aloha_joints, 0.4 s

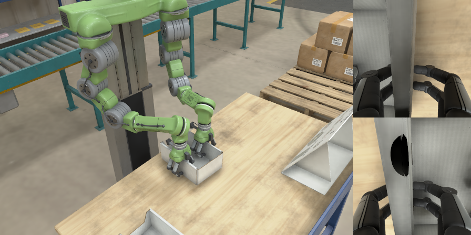R joints -21 -27 55 74 134 129 65, 397 -73 825, 0 0 -100, 0 100 0, 4, tips 20 -13 130, 18 7 130, -18 7 130, -18 -13 130. L joints -19 -28 50 83 136 131 64, 385 76 831, 0 -6 -100, -1 100 -6, 5, tips 18 9 126, 18 -13 128, -18 -13 128, -18 8 127. Torso joints 741. Base. Camera 1193 -727 1839, -64 52 -57, 66 75 -5
[-0.338, -0.488, 0.869, 1.456, 2.371, 2.281, 1.110, 0.04, 0.018, 0.009, 0.126, 0.018, -0.013, 0.128, -0.018, -0.013, 0.128, -0.018, 0.008, 0.127, -0.375, -0.470, 0.960, 1.299, 2.336, 2.246, 1.141, 0.03, 0.020, -0.013, 0.130, 0.018, 0.007, 0.130, -0.018, 0.007, 0.130, -0.018, -0.013, 0.130, 0.741, 0.000, 0.000, 0.000]

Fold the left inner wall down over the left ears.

[-0.381, -0.470, 0.874, 1.425, 2.318, 2.297, 1.123, 0.00, 0.019, 0.004, 0.124, 0.018, -0.002, 0.123, -0.018, -0.002, 0.122, -0.018, -0.002, 0.121, -0.366, -0.471, 0.954, 1.303, 2.346, 2.237, 1.142, 0.00, 0.019, -0.001, 0.122, 0.017, -0.010, 0.120, -0.019, -0.012, 0.116, -0.019, 0.010, 0.112, 0.741, 0.000, 0.000, 0.000]
